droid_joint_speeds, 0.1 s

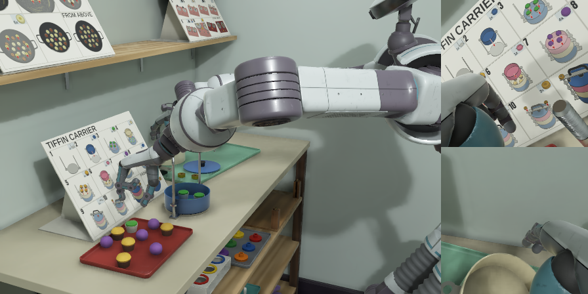R joints 96 39 -73 74 39 -78 74, 937 -340 69, 0 0 -100, 78 -62 0, 119, tips 21 -37 138, 30 152 138, 6 152 139. L joints 127 48 -121 105 40 -53 80, 821 245 93, 15 12 -98, -99 1 -16, 27, tips 21 -25 153, 22 -91 154, 8 -54 92. Torso joints 459. Base. Camera 280 1416 635, 23 -93 -29, -97 -24 1

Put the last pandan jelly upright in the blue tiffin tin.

[0.00, 0.00, 0.00, -0.02, 0.01, 0.02, -0.01, 0.00, 0.000, 0.000, 0.000, 0.000, 0.000, 0.000, 0.000, 0.000, 0.000, -0.14, 0.13, -0.03, 0.01, -0.37, 0.25, -0.14, 0.77, 0.000, 0.000, 0.000, 0.000, 0.000, 0.000, 0.000, 0.000, 0.000, 0.001, 0.000, 0.000, 0.00]
